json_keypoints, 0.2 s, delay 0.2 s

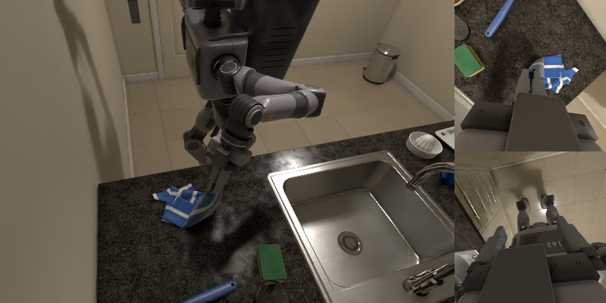R 341 23 1274, 0 0 -100, 0 -100 0, 94. L 219 666 1103, 37 26 -89, 61 -79 2, 8. Camera 346 1049 1677, -24 -63 -74, -96 28 7
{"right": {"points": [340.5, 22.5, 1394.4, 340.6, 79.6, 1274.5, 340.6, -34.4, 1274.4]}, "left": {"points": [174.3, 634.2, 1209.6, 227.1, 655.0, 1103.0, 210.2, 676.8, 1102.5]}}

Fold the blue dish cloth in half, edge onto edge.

{"right": {"points": [340.6, 22.6, 1394.4, 340.6, 79.6, 1274.4, 340.6, -34.4, 1274.4]}, "left": {"points": [146.2, 698.2, 1139.7, 178.1, 707.8, 1023.7, 161.4, 726.5, 1023.4]}}
